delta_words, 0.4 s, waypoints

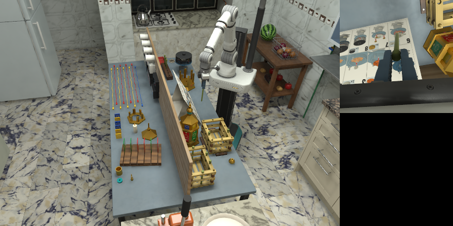R 239 1037 1541, 1 100 1, 7 1 -100, 13. Base. Camera 1369, 0 64 77, 100 0 0

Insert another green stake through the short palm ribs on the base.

R right 49 down 3 near 146 ccw 17 close 5 B500500500
